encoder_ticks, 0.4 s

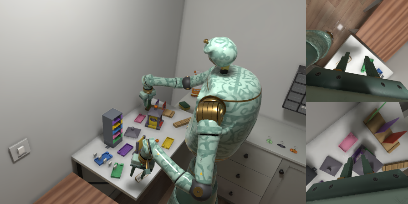R joints 47 26 -48 85 89 -133 119, 493 -225 160, 3 -15 -99, -54 -83 11, 26. L joints -15 37 0 129 63 -115 -13, 304 356 121, 24 11 -96, 92 29 26, 45. Torso joints 499. Base. Camera -2 1086 1082, 27 -79 -54, -93 -37 7
2582,2343,1505,3013,3058,540,3400,26,1873,2469,2045,3512,2767,742,1901,45,499,0,0,2048

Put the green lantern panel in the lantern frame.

2603,2359,1516,2863,2908,571,3654,26,1873,2469,2045,3512,2768,741,1901,45,499,0,0,2048
